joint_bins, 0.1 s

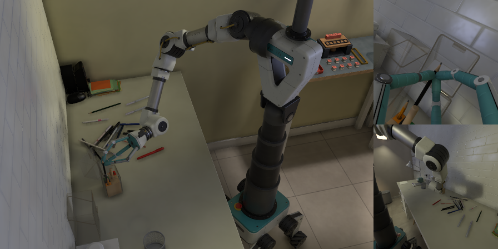R joints 27 57 -76 80 -87 -49 -113, 645 -321 197, 99 11 1, 11 -99 -1, 0, tips 0 -8 199, 4 4 199, -5 4 199. Torso joints 495. Base. Camera 1093 723 1554, -44 -53 -72, -77 64 0

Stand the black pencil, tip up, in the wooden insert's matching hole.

128 127 128 127 127 128 129 0 128 128 128 128 128 128 128 128 128 128 128 128 128
